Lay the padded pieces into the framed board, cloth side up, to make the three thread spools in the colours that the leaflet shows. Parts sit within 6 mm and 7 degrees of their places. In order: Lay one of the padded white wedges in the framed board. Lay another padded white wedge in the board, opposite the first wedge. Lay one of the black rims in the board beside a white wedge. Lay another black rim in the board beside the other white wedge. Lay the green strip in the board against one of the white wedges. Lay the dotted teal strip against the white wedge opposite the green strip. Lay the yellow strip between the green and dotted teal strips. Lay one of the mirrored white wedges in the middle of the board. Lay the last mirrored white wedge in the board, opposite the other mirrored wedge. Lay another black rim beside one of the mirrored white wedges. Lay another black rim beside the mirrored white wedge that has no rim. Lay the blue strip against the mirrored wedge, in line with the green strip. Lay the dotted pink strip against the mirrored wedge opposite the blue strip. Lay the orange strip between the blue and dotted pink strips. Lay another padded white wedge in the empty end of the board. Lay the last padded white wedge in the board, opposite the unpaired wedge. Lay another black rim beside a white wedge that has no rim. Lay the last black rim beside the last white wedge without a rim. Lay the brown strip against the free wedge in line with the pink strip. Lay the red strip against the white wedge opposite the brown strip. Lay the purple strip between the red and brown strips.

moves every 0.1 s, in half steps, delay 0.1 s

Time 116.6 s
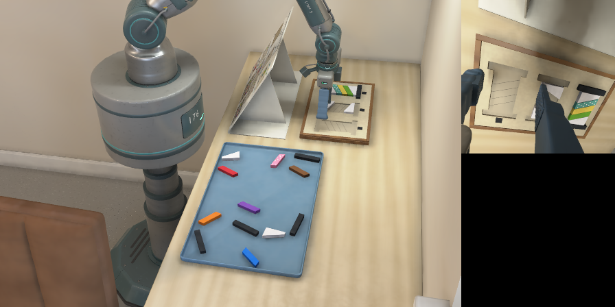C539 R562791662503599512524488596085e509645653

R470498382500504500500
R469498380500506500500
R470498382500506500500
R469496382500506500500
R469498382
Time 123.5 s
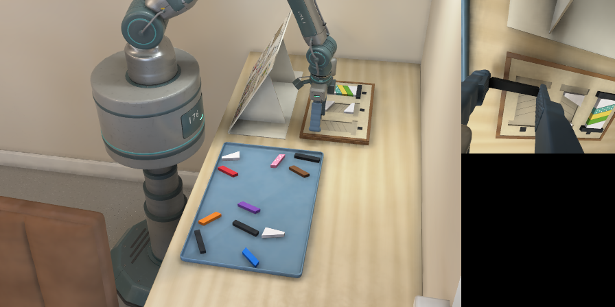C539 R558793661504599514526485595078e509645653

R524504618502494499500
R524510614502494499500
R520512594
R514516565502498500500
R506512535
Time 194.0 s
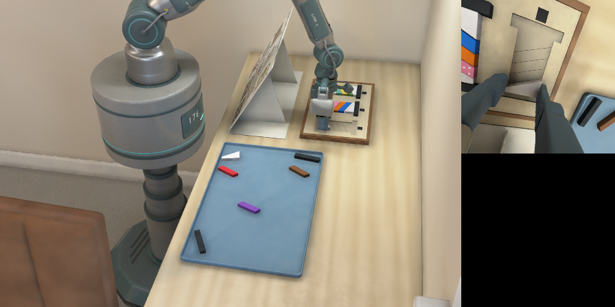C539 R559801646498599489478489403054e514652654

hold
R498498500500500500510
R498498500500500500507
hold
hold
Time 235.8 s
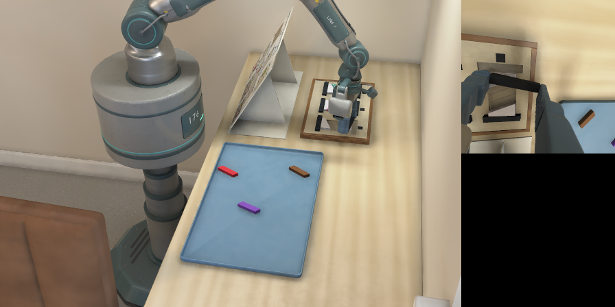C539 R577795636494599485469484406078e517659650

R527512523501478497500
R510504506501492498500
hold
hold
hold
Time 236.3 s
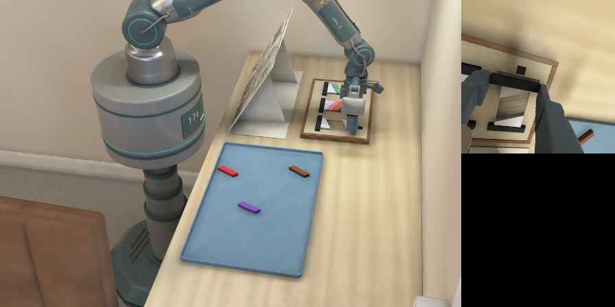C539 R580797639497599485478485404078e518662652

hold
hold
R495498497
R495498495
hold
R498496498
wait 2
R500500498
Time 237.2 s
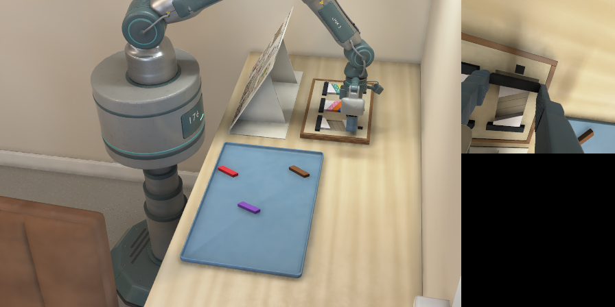C539 R580797639497599485478485404078e518661651

R502504498500498498500
R500508498
R498508500
R496508501
R496506499
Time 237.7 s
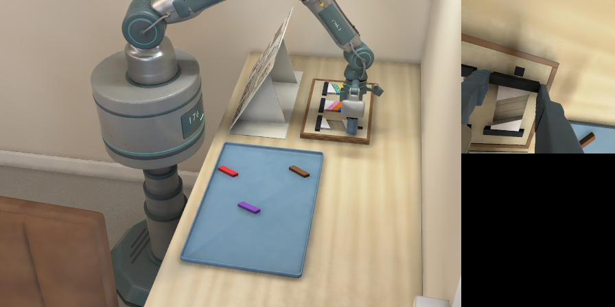C539 R581800639498599485479485403078e519663651

R496504499
R498502498
hold
hold
hold
R498498500500500500510
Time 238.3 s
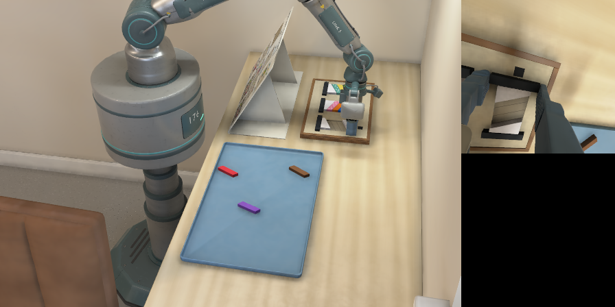C539 R580801639498599485479485403078e519664651

R498498500500500500507
hold
hold
R495486497
R494460493
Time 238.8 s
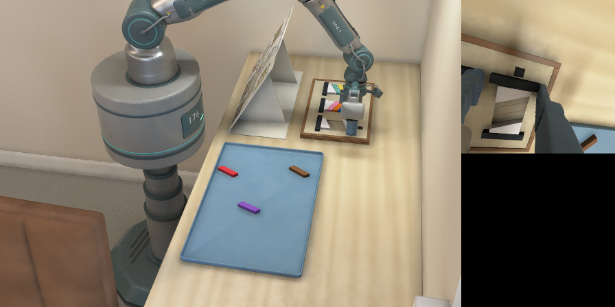C539 R580801639498599485479485403085e519663651

R494448491502506500500
R492460492504518499500
R488478491506536501500
R484486486507558502500
R480490482507570502500
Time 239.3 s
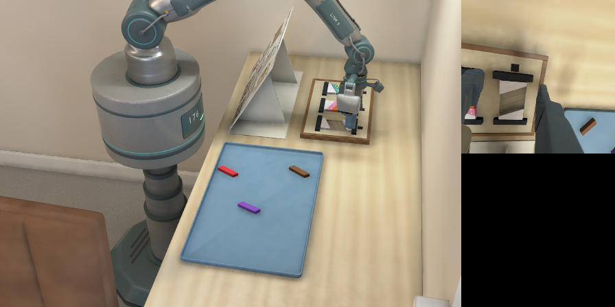C539 R578792636494599490454488412085e516658648

R478494480506574503500
R476494480505576504500
R476496481506576503500
R476496479503574502500
R476498477497574505500
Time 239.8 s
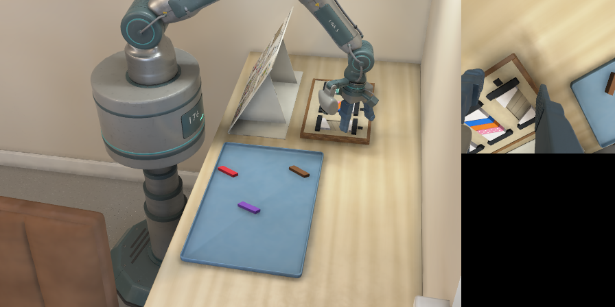C539 R573792631489599501408490463085e515657641

R477498478493576506500
R479498478493576504500
R478496478492574503500
R477498477490574503500
R477498478490576502500
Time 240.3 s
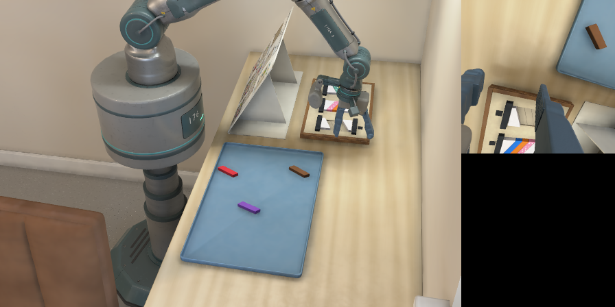C539 R567792625487599503406487533085e513655636

R480498477489576499500
R479498477490574498500
R479496478490574497500
R478496477492576497500
R479498478492576497500
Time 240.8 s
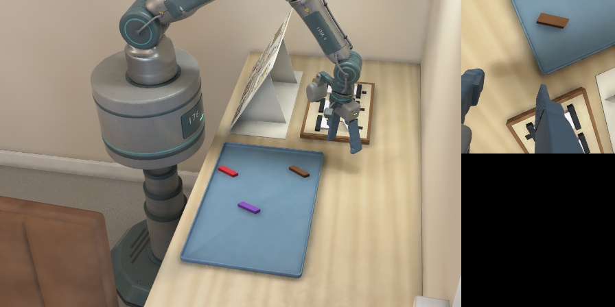C539 R562792619491600503451493587085e510652633

R481498477491574495500
R481498477491574494500
R479498476493574494500
R480498478495574491500
R481496477496576492500
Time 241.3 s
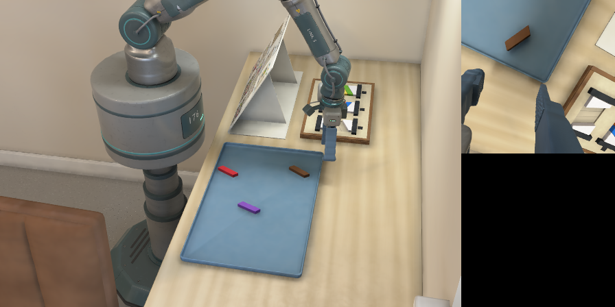C539 R557792612498600501519500598085e507648629

R479496478497576493500
R479498478497574492500
R480498479498574492500
R479498478499574491500
R479498478500576492500
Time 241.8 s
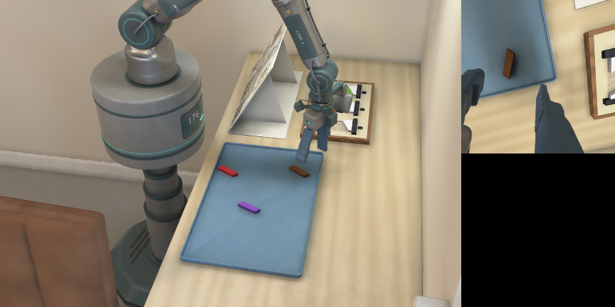C539 R552792606505600498578497562085e503644625

R480498477502576491500
R481498477502574492500
R479498477503574493500
R478498478503576495500
R480498478504576496500
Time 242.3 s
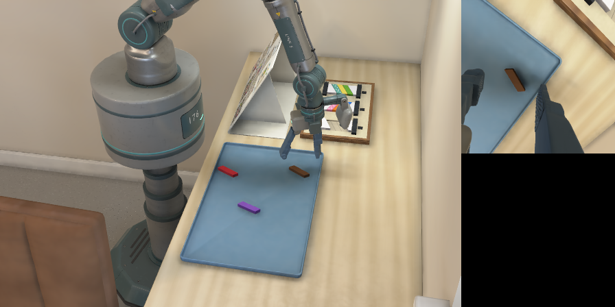C539 R547792600510599496599490495085e500642621

R479498477502574496500
R479498478502574498500
R478500478502576499500
R477504478502576499500
R478510479502576499500
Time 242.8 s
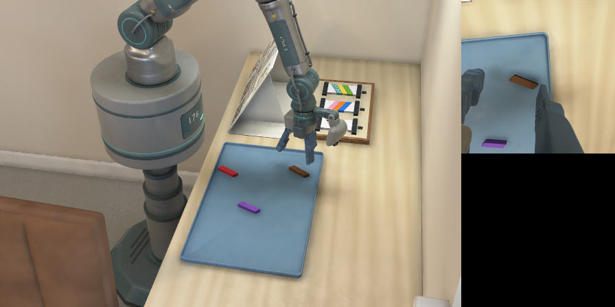C539 R541792594508599493572489431085e498642618

R481514483500566500500
R487516487499550502500
R493512493497530501500
R495506497497514501500
R497500501
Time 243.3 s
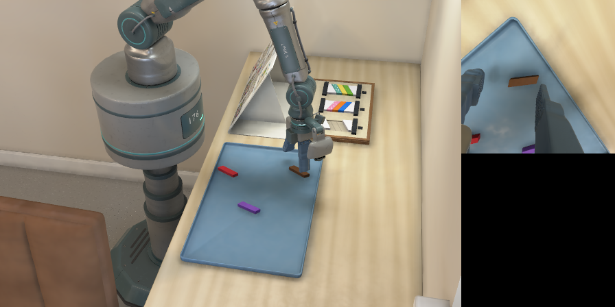C539 R538796591504599490539489409085e500645616

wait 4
R499498502
hold
hold
R503506503500500500477
R505514504
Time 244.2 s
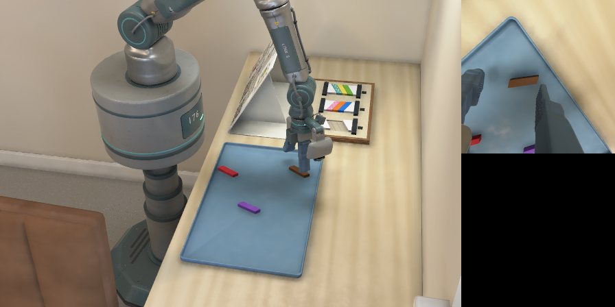C539 R539797591504599490539489409083e500646617

R503518503
R500518500
R497516501
R497514501
R499512502
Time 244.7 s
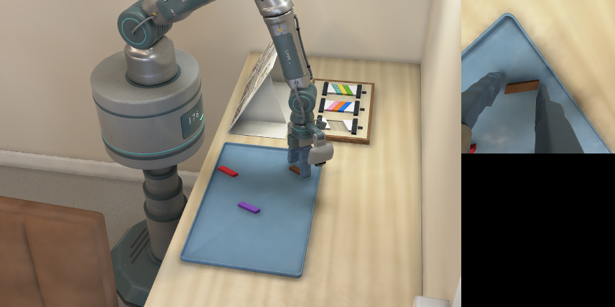C539 R539802591504599490539489409062e503650616

R499510502
hold
hold
R498498499
hold
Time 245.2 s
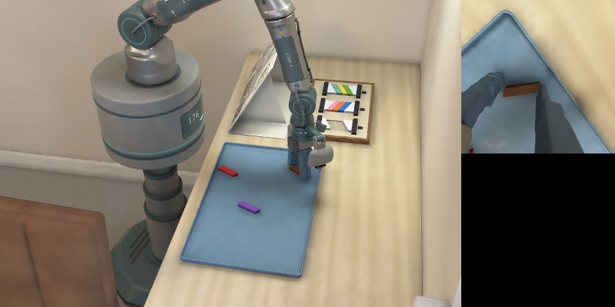C539 R539804591504599490539489409062e504651615

hold
hold
R499496502501500498491
hold
R497498501500500500500
hold
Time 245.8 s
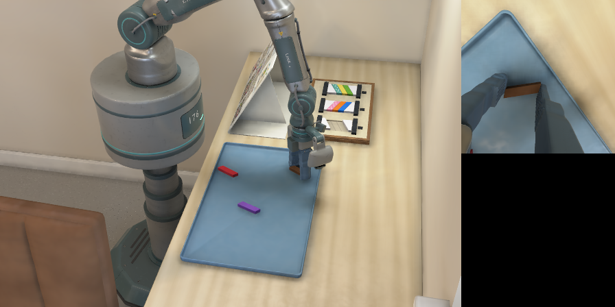C539 R540804591505599490539489409054e503651615

R499484502
R499456502
R499446508500494500500
R504458517500480500500
R513474534500462500500
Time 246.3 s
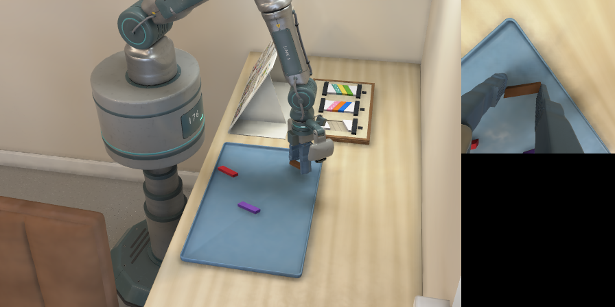C539 R540796592505599490543489410054e500644618

R522482554500442500500
R526486568500428500500
R528492574500424500500
R528496575500424500500
R530498574500424500500
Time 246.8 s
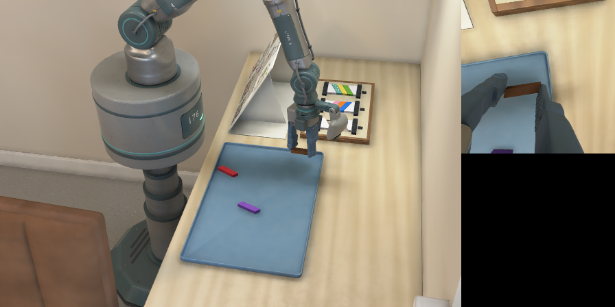C539 R546793608509599494586489450054e502642628

R530496574500424500500
R529498575499424503500
R527498574496424503500
R526498573496424504500
R528496574498424504500
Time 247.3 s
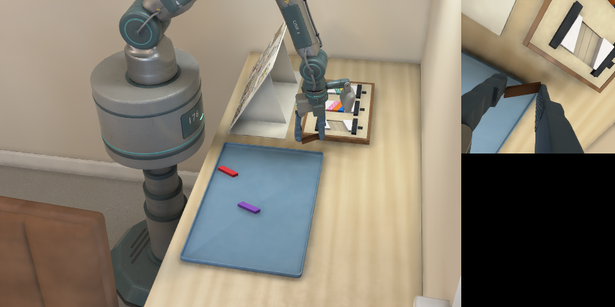C539 R555793628510599498598491519054e506643640

R528496574499424502500
R527498575502424501500
R527500575503424502500
R528504573506424502500
R525510569507424502500
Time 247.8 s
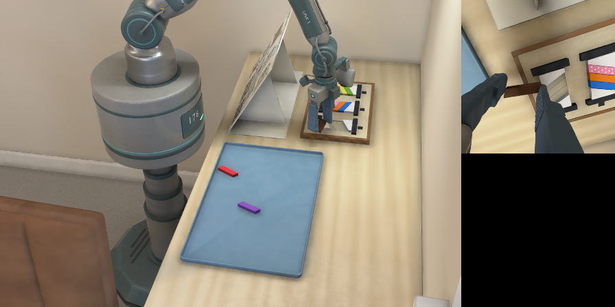C539 R563793648507600503562494579054e510646651

R520512559508434502500
R513516540509452500500
R506512523506472500500
R500504508504488499500
hold
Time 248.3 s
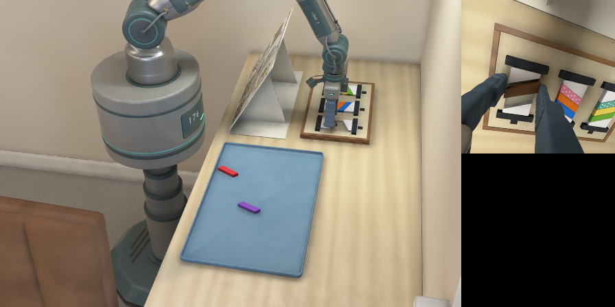C539 R567797660502599510521490597054e514652654

hold
hold
hold
R498498498
R497498496
hold
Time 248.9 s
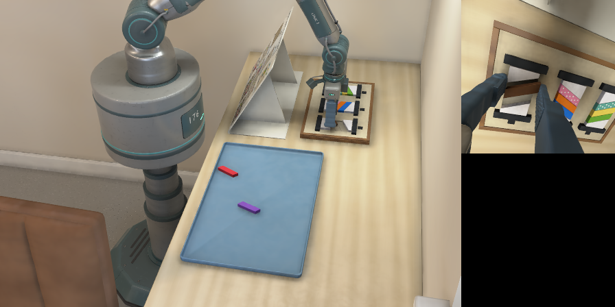C539 R567797660503599511520489597054e513652654

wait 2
R495498497
R494500493500502500500
R494500493
R495502497
R498504498500500498500
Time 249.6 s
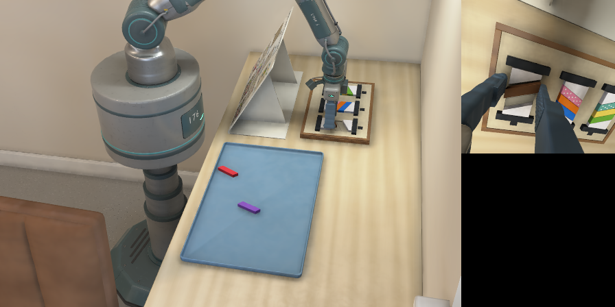C539 R567797658503599511521489597054e514652653

R498508500
R498508500
R498508498
R498508498
R496506501
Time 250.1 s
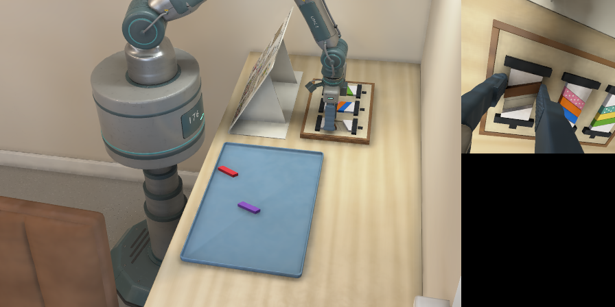C539 R567800659503599511521489597054e515654653

R495502503
hold
hold
hold
R498498498500500500531
hold
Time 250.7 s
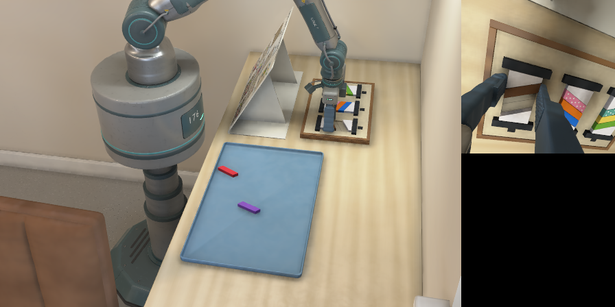C539 R566801659503599510521489597054e515654654

hold
hold
hold
hold
R498486500
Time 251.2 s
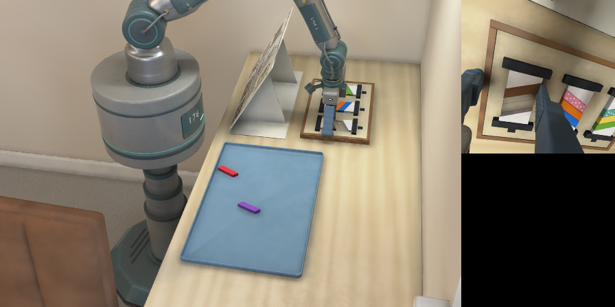C539 R566801659503599510521489597085e515654654

R499462504
R496446501500506500500
R490456484498516500500
R483472455496532501500
R470480421494552500500
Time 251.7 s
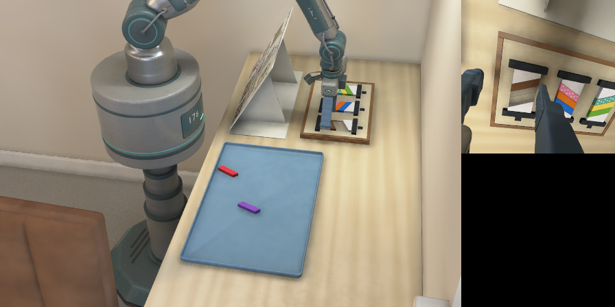C539 R565792655504600508533491594085e510647652

R456484401494568500500
R444490391494572501500
R437496393494572502500
R428498398494574500500
R419498404496574499500
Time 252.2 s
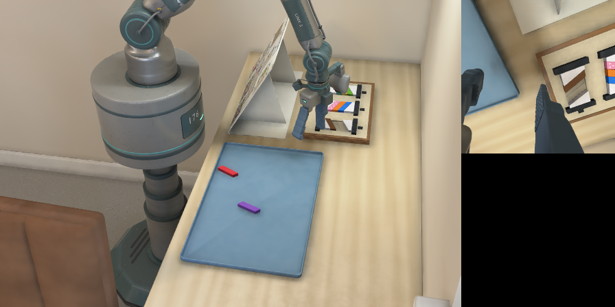C539 R550790628507600500584494554085e503640638

R409498412500574500500
R402498420502572501500
R396498429502572501500
R389500442500574500500
R385500454502574500500
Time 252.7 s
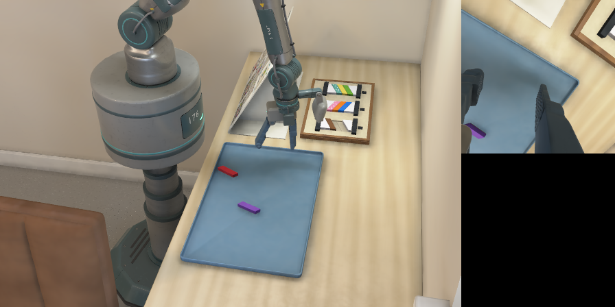C539 R524790607507600497599493488085e493634622

R381500465502572502500
R378502471502572501500
R377506480501572502500
R378512491503572501500
R389518499503566500500
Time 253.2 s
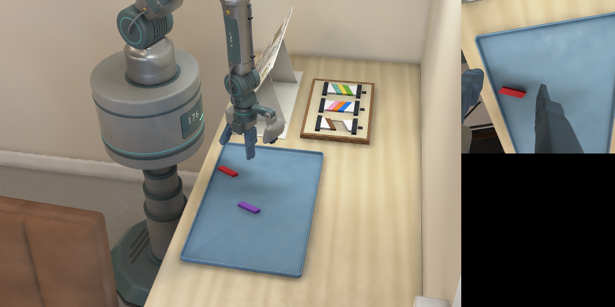C539 R493791600505600496569494428085e482631609

R419520503500550503500
R453516502499530504500
R479510503499514502500
R494502503499504502500
hold
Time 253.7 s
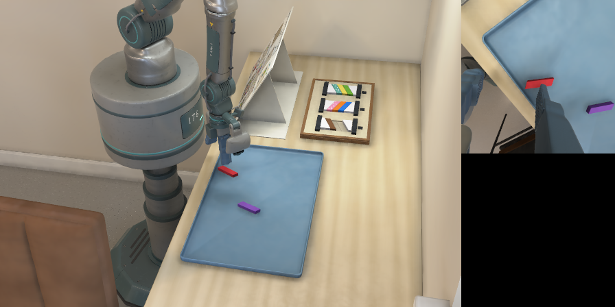C539 R481795600503600496547495412085e480635603

hold
hold
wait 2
R500500504
hold
R500498504
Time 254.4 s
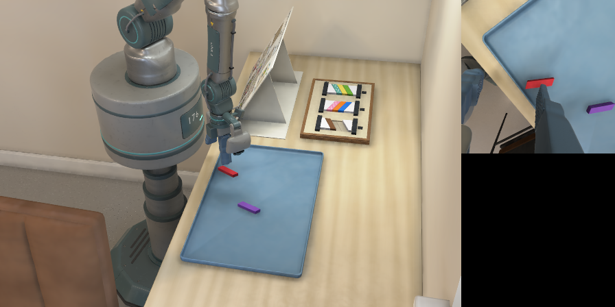C539 R481795601502600496548495412085e480635603

hold
hold
R500514500
R502530501
R502532501
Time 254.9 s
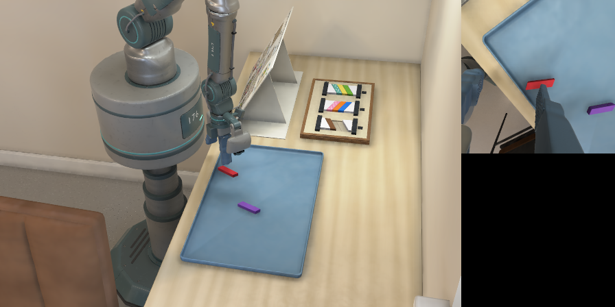C539 R481797601502600496548495412085e483638601

R501522503
R499516502
R499512502
R499508502
hold
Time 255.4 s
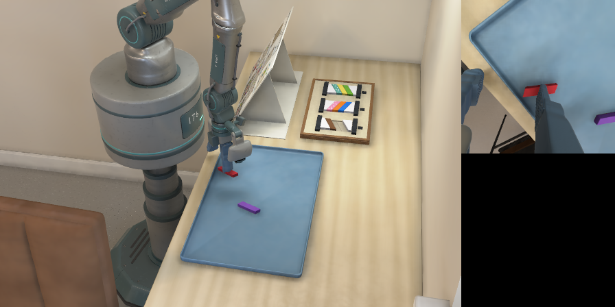C539 R482802601502600496548495412085e485642599

R499506502500502500500
hold
hold
R503504504
R507500504
R515500506
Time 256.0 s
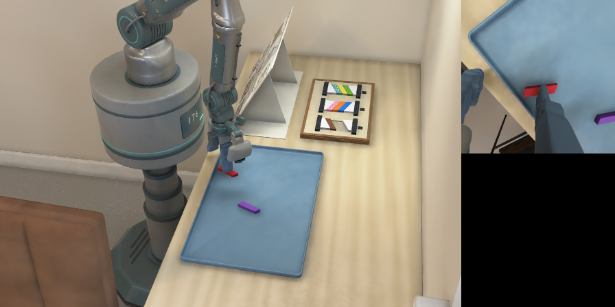C539 R482802601502600495547495412085e486642600

R520502506
R515500506
R512500504
hold
R502498501
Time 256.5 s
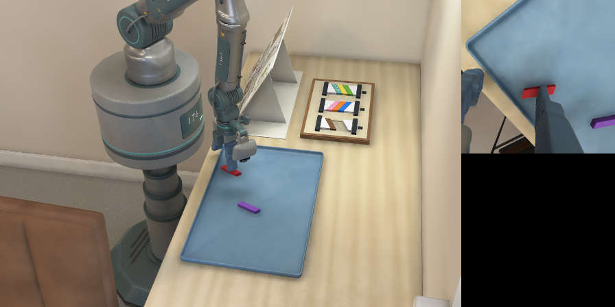C539 R485802602502600496547495412085e488642602

R502486501
R500476500
R496480503
hold
R499498502
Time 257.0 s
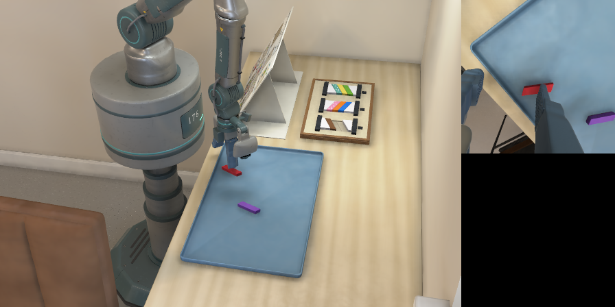C539 R485799602502600496547495412085e486639604

hold
R499496502500500500476
R499486502
R499476502
R502474496499500497500
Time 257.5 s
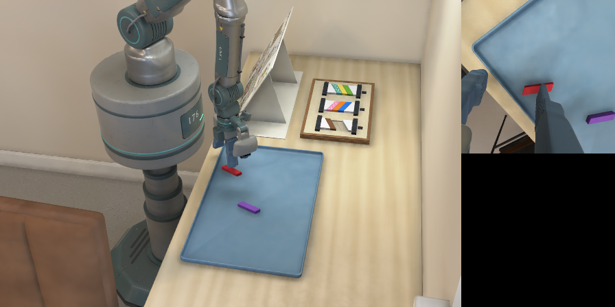C539 R486797601502600496547495412062e484636605

R506480489
R510488478495500497500
R512496473493498496500
R512506477495498497500
R509512484495500497500
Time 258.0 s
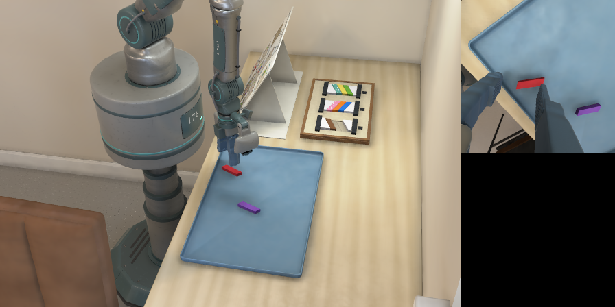C539 R488794596505600492548491413061e482635604

R502508492
hold
hold
hold
R500516500
